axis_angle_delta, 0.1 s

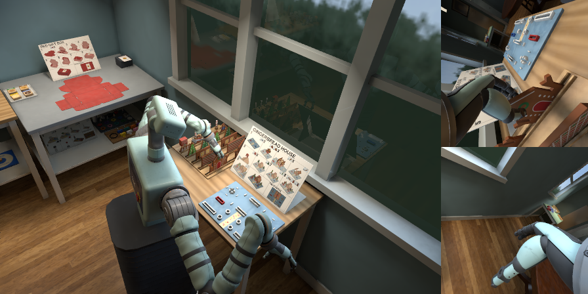R 307 -516 278, -1 0 -100, 70 -71 0, 81, tips 13 -10 103, 18 89 104, 3 90 105. L 428 250 116, 33 10 -94, -27 96 0, 20, tips 13 -23 104, 18 -56 106, 4 -55 105. Base. Camera -182 -951 1297, 35 68 -64, 91 -42 5

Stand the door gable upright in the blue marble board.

right position: 0.0 0.0 0.0
left position: 0.3 0.1 -0.8; rotation: 0.64 -0.77 0.00 0.2; gripper: 2.0; thumb: 0.0 0.1 0.0; index: 0.0 -0.1 0.0; middle: 0.0 0.0 0.0
base: 0.0 0.0 0.0
